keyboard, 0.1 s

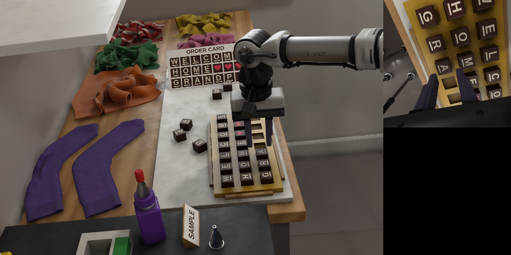R 78 609 871, 0 100 0, -100 0 6, 31. Camera 671, -7 54 84, 99 12 0

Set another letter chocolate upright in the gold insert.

> a8 w25 e7 z3
